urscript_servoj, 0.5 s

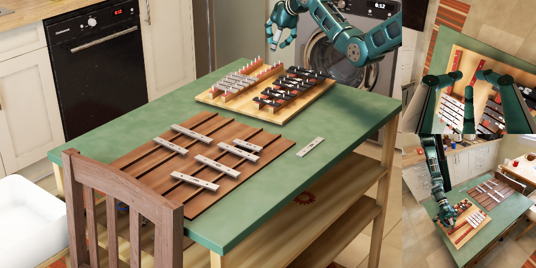R joints -8 44 74 12 -58 167, 728 122 124, 35 11 -93, -87 -33 -37, 30, tips 0 -23 153, 20 12 153, -20 11 153. Torso joints 646. Base. Camera -919 974 802, 83 -28 -48, -35 -94 -5
servoj([-0.1422, 0.7694, 1.2966, 0.2113, -1.0068, 2.9134])
rq_move(203)
set_thumb([0.000, -0.023, 0.153])
set_index([0.020, 0.012, 0.153])
set_middle([-0.020, 0.011, 0.153])
set_torso([0.646])
set_base([0.000, 0.000, 0.0000])

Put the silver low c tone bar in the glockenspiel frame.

servoj([-0.1421, 0.7684, 1.2998, 0.2110, -1.0085, 2.9138])
set_thumb([0.000, -0.024, 0.153])
set_index([0.020, 0.011, 0.153])
set_middle([-0.020, 0.012, 0.153])
set_base([0.003, 0.000, 0.0328])
